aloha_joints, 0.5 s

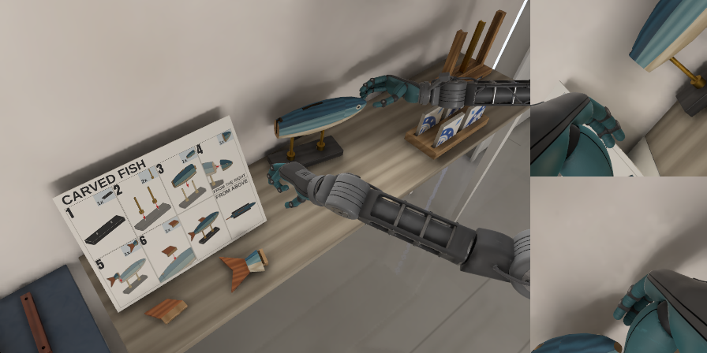R joints -9 16 -28 99 -56 -6 147, 503 -33 967, 46 86 -22, 88 -47 3, 51, tips 15 14 124, 21 79 126, 4 80 125, -13 80 121. L joints -13 14 13 104 -139 35 135, 519 377 924, 45 13 -88, -86 33 -39, 53, tips 15 -12 124, 23 -81 125, 6 -81 125, -10 -40 66. Torso joints 505. Base. Camera 157 923 1716, 40 -53 -75, -80 -61 0
[-0.228, 0.241, 0.235, 1.811, -2.434, 0.610, 2.351, 0.56, 0.015, -0.012, 0.124, 0.023, -0.081, 0.125, 0.006, -0.081, 0.125, -0.010, -0.040, 0.066, -0.159, 0.275, -0.494, 1.730, -0.975, -0.106, 2.564, 0.53, 0.015, 0.014, 0.124, 0.021, 0.079, 0.126, 0.004, 0.080, 0.125, -0.013, 0.080, 0.121, 0.505, 0.000, 0.000, 0.000]

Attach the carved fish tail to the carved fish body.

[-0.113, 0.453, 0.246, 1.664, -2.324, 0.887, 2.404, 0.56, 0.015, -0.012, 0.124, 0.023, -0.081, 0.125, 0.006, -0.081, 0.125, -0.010, -0.040, 0.065, -0.159, 0.276, -0.493, 1.730, -0.974, -0.106, 2.565, 0.53, 0.015, 0.014, 0.124, 0.021, 0.079, 0.126, 0.004, 0.080, 0.125, -0.013, 0.080, 0.121, 0.505, 0.000, 0.000, 0.000]
